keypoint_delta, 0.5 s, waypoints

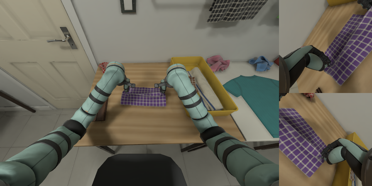R 136 479 356, 0 98 -21, -1 21 98, 0, tips 12 40 101, 19 46 105, 3 45 104. L -77 479 366, -4 98 -21, -19 -21 -96, 0, tips 12 -38 103, 19 -44 105, 6 -42 104. Base. Head 0 46. Camera 550, 0 81 59, 100 0 0

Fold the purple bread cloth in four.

R505519539498497486499499486t505523486i497480489m502492497 L503520539500495485500498485t505473484i497519490m498508495 B500500500
